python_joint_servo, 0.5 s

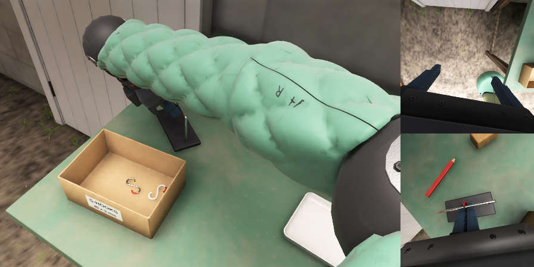R joints 112 0 -110 88 -96 81 -68, 792 223 59, 45 -20 -87, -41 -91 0, 3. L joints 150 73 -130 99 108 -106 23, 649 607 273, 0 0 -100, 0 -100 0, 110. Torso joints 444. Camera 419 -161 545, 53 44 -72, 66 -75 3
right.servo_j([1.958, 0.002, -1.921, 1.543, -1.670, 1.420, -1.184])
right.gripper.move(0.003)
left.servo_j([2.616, 1.272, -2.263, 1.725, 1.880, -1.842, 0.393])
left.gripper.move(0.110)
torso.move(0.444)

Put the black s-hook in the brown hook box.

right.servo_j([1.979, -0.003, -1.920, 1.556, -1.650, 1.422, -1.175])
right.gripper.move(0.000)
